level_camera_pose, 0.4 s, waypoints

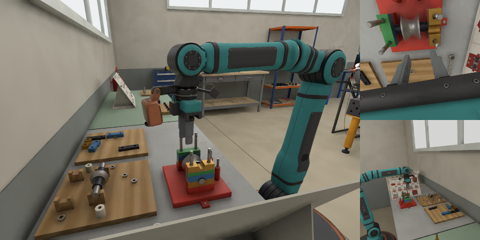R 14 240 513, 0 100 0, 37 0 -93, 38. Base. Camera 1282, 0 34 94, 100 1 0
R504560378500600500537500407038 B500500500

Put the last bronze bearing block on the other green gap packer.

R470567401500600500571501430038
